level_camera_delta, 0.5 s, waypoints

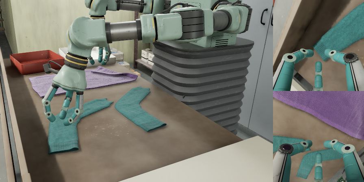R -150 296 1076, 0 100 0, 90 0 44, 33, tips 0 -26 146, 20 12 146, -20 12 146. L -203 348 660, -28 94 -18, -6 16 98, 31, tips 0 26 146, 19 -11 146, -19 -11 146. Base. Camera 440, 1 37 93, 100 -2 0

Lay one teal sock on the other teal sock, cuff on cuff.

R517542405499431501503t500500501i502501500m498501500 L499500499499500501506t500501501i503498501m497498501 B500500500
